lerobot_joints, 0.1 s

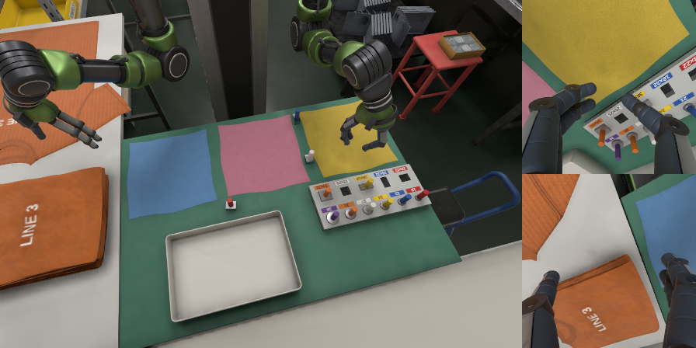R joints 46 -7 134 -36 -104 -132, 257 -498 148, 0 0 -100, 34 94 0, 126, tips 0 -75 146, 12 74 147, -12 74 147. L joints -1 -10 129 -25 -90 -141, 421 257 108, -1 -4 -100, 71 70 -3, 33, tips 0 25 145, 12 -24 146, -12 -24 146. Torso joints 630. Base. Camera 758 -100 707, -45 11 -89, 23 97 0
{"right_j1.pos": 46.4, "right_j2.pos": -6.6, "right_j3.pos": 133.8, "right_j4.pos": -36.2, "right_j5.pos": -103.5, "right_j6.pos": -132.5, "right_grip.pos": 100, "right_thumb_x.pos": 0.0, "right_thumb_y.pos": -74.9, "right_thumb_z.pos": 145.6, "right_index_x.pos": 11.5, "right_index_y.pos": 73.6, "right_index_z.pos": 146.7, "right_middle_x.pos": -11.5, "right_middle_y.pos": 73.6, "right_middle_z.pos": 146.7, "left_j1.pos": -0.8, "left_j2.pos": -9.6, "left_j3.pos": 129.4, "left_j4.pos": -25.3, "left_j5.pos": -90.0, "left_j6.pos": -141.0, "left_grip.pos": 26, "left_thumb_x.pos": 0.0, "left_thumb_y.pos": 25.4, "left_thumb_z.pos": 145.4, "left_index_x.pos": 11.5, "left_index_y.pos": -24.3, "left_index_z.pos": 146.3, "left_middle_x.pos": -11.5, "left_middle_y.pos": -24.4, "left_middle_z.pos": 146.3, "t1.pos": 630.5, "forward.pos": 0.0, "left.pos": 0.0, "turn_left.pos": 0.0}

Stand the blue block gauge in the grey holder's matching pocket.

{"right_j1.pos": 46.4, "right_j2.pos": -6.6, "right_j3.pos": 133.7, "right_j4.pos": -36.2, "right_j5.pos": -103.5, "right_j6.pos": -132.4, "right_grip.pos": 100, "right_thumb_x.pos": 0.0, "right_thumb_y.pos": -74.8, "right_thumb_z.pos": 145.6, "right_index_x.pos": 11.5, "right_index_y.pos": 73.6, "right_index_z.pos": 146.8, "right_middle_x.pos": -11.5, "right_middle_y.pos": 73.6, "right_middle_z.pos": 146.7, "left_j1.pos": -6.6, "left_j2.pos": -16.2, "left_j3.pos": 134.7, "left_j4.pos": -28.0, "left_j5.pos": -91.0, "left_j6.pos": -137.2, "left_grip.pos": 26, "left_thumb_x.pos": 0.0, "left_thumb_y.pos": 25.5, "left_thumb_z.pos": 145.4, "left_index_x.pos": 11.5, "left_index_y.pos": -24.2, "left_index_z.pos": 146.4, "left_middle_x.pos": -11.5, "left_middle_y.pos": -25.0, "left_middle_z.pos": 146.2, "t1.pos": 630.5, "forward.pos": 0.1, "left.pos": -0.1, "turn_left.pos": 0.0}
